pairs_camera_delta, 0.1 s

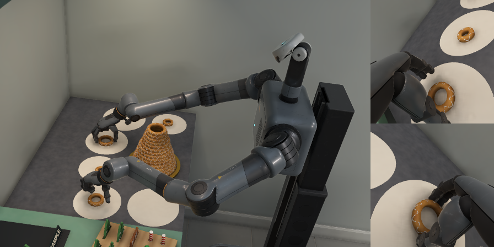R -367 73 1966, -10 82 57, -99 -3 -13, 66, tips 16 7 124, 27 88 125, 6 89 124, -13 40 62. L -341 269 1643, -10 82 56, 82 39 -42, 93, tips 17 8 123, 29 -101 125, 6 -102 124, -13 -40 66. Base. Camera 1233, 11 -82 -57

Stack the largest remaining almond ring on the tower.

R: position x=+3 y=-15 z=-11 grip=-15 thumb thumb_x=+0 thumb_y=+14 thumb_z=+0 index index_x=-1 index_y=-7 index_z=+0 middle middle_x=+0 middle_y=-8 middle_z=+0 ring ring_x=+0 ring_y=+0 ring_z=-3 | L: position x=+0 y=+0 z=+0 grip=-1 thumb thumb_x=+0 thumb_y=+0 thumb_z=+0 index index_x=+0 index_y=+0 index_z=+0 middle middle_x=+0 middle_y=+0 middle_z=+0 ring ring_x=+0 ring_y=+0 ring_z=+0 | base forward=+0 left=+0 turn_left=+0.0
